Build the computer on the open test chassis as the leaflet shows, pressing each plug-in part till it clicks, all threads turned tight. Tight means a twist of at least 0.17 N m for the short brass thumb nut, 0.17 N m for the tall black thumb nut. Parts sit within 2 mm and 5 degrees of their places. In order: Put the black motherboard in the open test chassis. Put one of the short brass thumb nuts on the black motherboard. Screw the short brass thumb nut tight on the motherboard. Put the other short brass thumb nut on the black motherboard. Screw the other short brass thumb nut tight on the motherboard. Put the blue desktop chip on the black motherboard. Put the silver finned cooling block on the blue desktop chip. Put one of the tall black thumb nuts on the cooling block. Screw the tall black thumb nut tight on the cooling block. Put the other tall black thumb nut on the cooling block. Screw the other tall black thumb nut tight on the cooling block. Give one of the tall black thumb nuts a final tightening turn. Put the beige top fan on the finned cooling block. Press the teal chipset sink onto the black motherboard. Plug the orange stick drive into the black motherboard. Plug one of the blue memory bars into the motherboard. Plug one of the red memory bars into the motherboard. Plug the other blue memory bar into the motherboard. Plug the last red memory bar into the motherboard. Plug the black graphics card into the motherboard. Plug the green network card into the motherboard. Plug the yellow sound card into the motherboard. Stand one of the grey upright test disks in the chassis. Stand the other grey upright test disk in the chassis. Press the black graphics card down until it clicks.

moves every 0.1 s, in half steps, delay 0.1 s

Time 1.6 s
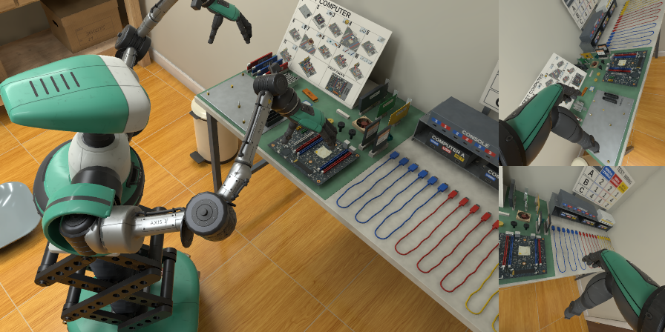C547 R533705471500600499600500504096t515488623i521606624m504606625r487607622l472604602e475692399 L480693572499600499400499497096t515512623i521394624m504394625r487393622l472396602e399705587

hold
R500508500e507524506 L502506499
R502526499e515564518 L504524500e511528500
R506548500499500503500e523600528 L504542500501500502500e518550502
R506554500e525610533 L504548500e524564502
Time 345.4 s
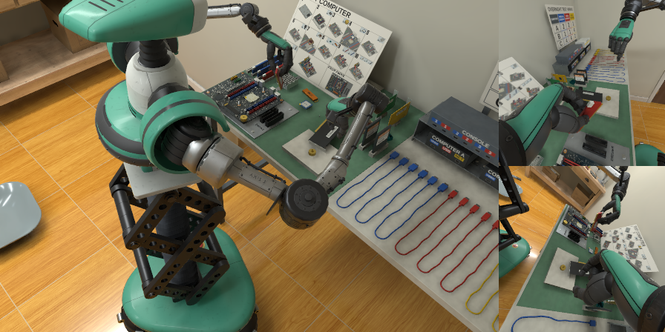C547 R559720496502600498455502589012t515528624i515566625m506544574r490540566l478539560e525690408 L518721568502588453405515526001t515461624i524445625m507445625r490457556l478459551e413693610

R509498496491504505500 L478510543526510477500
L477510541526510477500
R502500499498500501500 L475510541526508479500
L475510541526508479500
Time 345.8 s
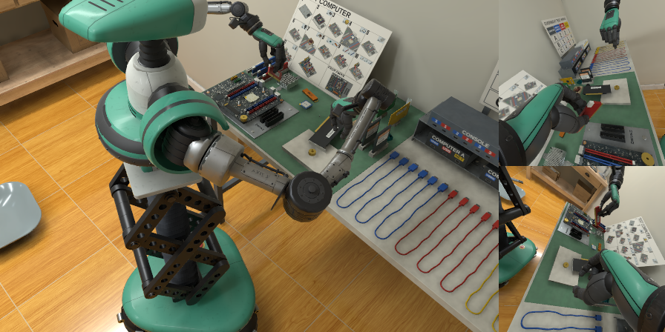C547 R559720495500600496456504590012t515528624i515566625m506544574r490540566l478539560e526689410 L515723576513594468409524534001t515461624i524445625m507445625r490457556l478459551e404685611

L476512543526510477500
L477512541526510477500
L477512541526508477500
R499498498 L477512541526508479500
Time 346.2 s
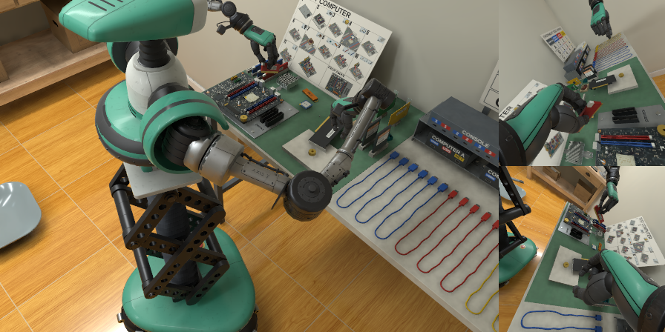C547 R559720495500600496456504590012t515528624i515566625m506544574r490540566l478539560e527689410 L510726587528595486417532545001t515461624i524445625m507445625r490457556l478459551e397668610

L478512543526508479500
L476512543526510477500
L474514544526510477500
L475514546526508479500
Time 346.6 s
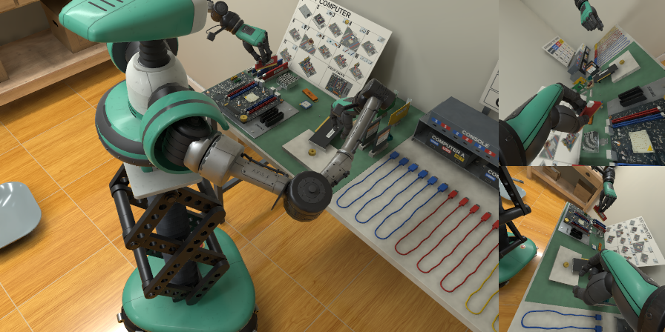C547 R559720495500600496456504590012t515528624i515566625m506544574r490540566l478539560e527689410 L506728595541591499424535555001t515461624i524445625m507445625r490457556l478459551e392661608

L476514543526508479500
R500500500 L478512538525508480500
L480512533522508483500
L486510525517506487500
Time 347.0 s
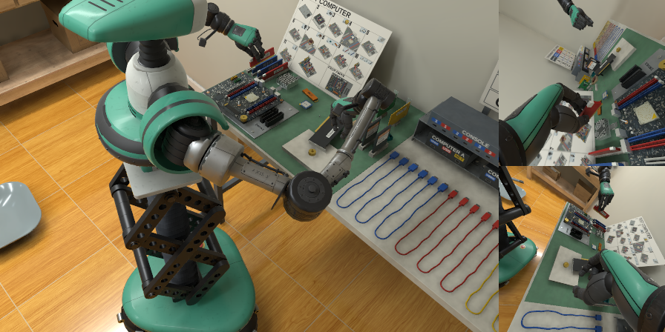C547 R559720495500600496456504590012t515528624i515566625m506544574r490540566l478539560e527689410 L502731604554584511432535564001t515461624i524445625m507445625r490457556l478459551e387662605

L491506516510504492500
hold
L498502501502500499500
Lt502483493i498507498m498509495
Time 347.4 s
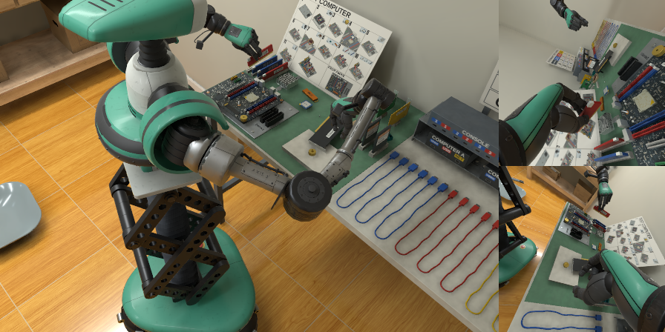C547 R559720495501600496456504590012t515528624i515566625m506544574r490540566l478539560e527689410 L501732606557581514434535567001t515461624i524445625m507445625r490457556l478459551e385665605

L500498500
hold
hold
L500490500
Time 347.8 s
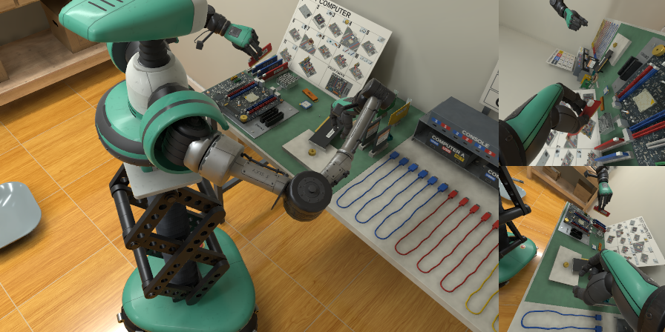C547 R559720495501600496456504590012t515528624i515566625m506544574r490540566l478539560e527689410 L501731606557581514434535567001t516461624i524445626m506445625r490457556l478459551e385665605

L501480502e492502497
L501476515503502503500e495504498
L502484533506504504500
L503518559511506507500
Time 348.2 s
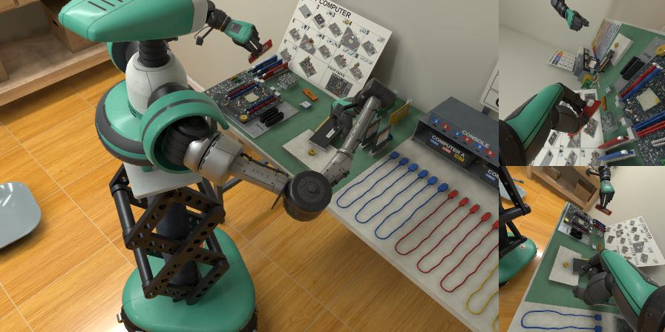C547 R559720495501600496456504590012t515528624i515566625m506544574r490540566l478539560e527689410 L501728611556582516435531569001t516461624i524445626m506445625r490457556l478459551e384665605

L504548580514508510500
L504568590517510511500
L503572593517510511500
L504570590519510510500
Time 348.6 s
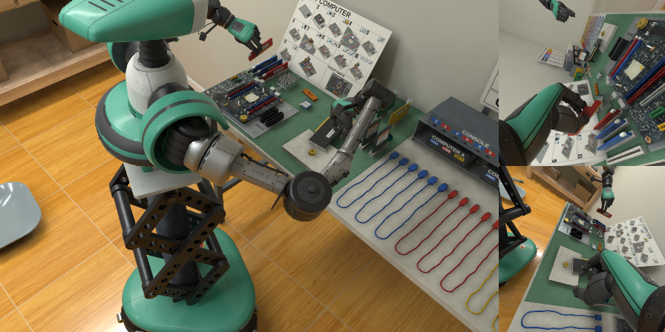C547 R559720495501600496456504590012t515528624i515566625m506544574r490540566l478539560e527689410 L502740627552583520438520576001t516461624i524445626m506445625r490457556l478459551e393671609

L504566584519508510500
L502562563514506508500
L500556540508504505500
L500542517505502502500t501483494i498509497m500508497
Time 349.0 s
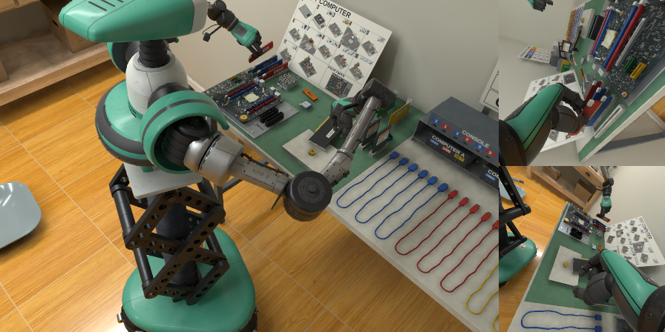C547 R559720495501600496456504590012t515528624i515566625m506544574r490540566l478539560e527689410 L503753641549584525441510580001t516461624i524445626m506445625r490457556l478459551e403678611

L500528504
L498512501
hold
L500500500
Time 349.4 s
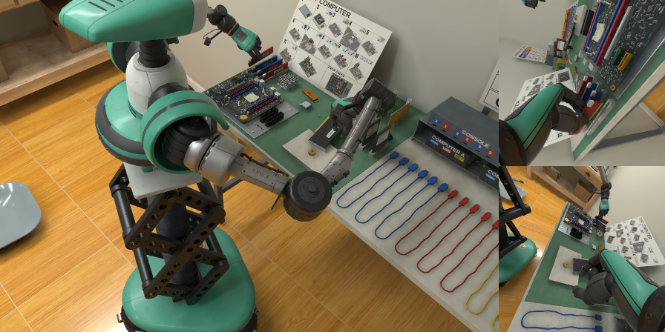C547 R559720495501600496456504590012t515528624i515566625m506544574r490540566l478539560e527689410 L503757642549583526441509581001t516461624i524445626m507445626r490457556l478459551e405680612

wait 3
L499500498499500498500
L498500501499500496500
L495504504495500493500
L494506507493500492500
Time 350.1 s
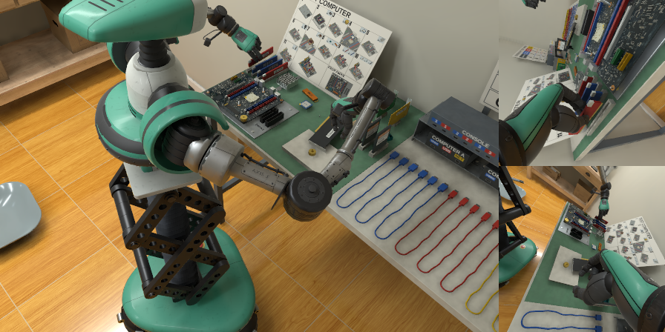C547 R559720495501600496456504590012t515528624i515566625m506544574r490540566l478539560e527689410 L503757642550583526441510580001t516461624i524445626m507445626r490457556l478459551e405680612

L495508504492500490500
L497508503493500492500e501516497
L497508503496500495500e499518496
L496508501e499514498
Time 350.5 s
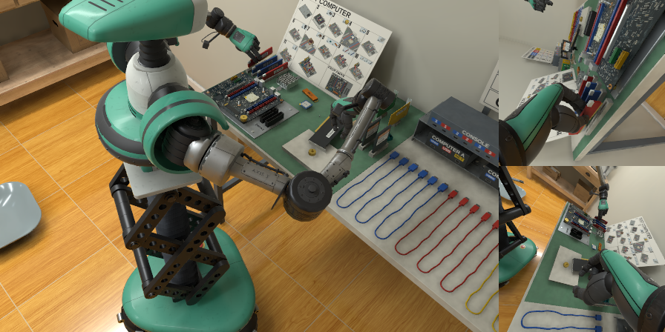C547 R559720495501600496456504590012t515528624i515566625m506544574r490540566l478539560e527689410 L502759643555581521442518580001t516461624i524445626m507445626r490457556l478459551e405683611

L497506499e497506497
L497504497
L496502495m499509495
L496502495498500501500
